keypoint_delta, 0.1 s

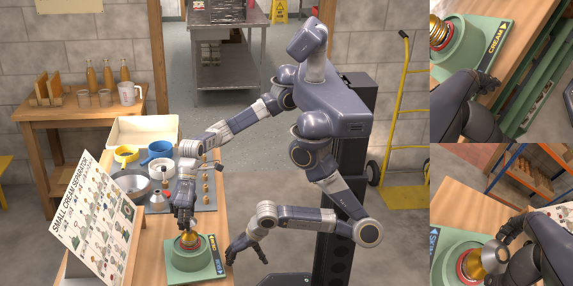R -106 913 1104, -1 100 -2, -24 -2 -97, 55, tips 15 10 125, 24 80 126, 6 80 125, -10 40 64, -22 39 58. L 93 1055 1068, 23 97 -6, 90 -23 -37, 96, tips 15 12 123, 21 -106 124, 4 -106 125, -13 -107 122, -28 -104 102. Base. Camera 1093, -1 49 87, 100 2 0

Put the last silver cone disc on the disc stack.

R500503499500499497502500506t500500500i500499500m500500500r500500500l500500500 L500500500500500500500500500 B500500500
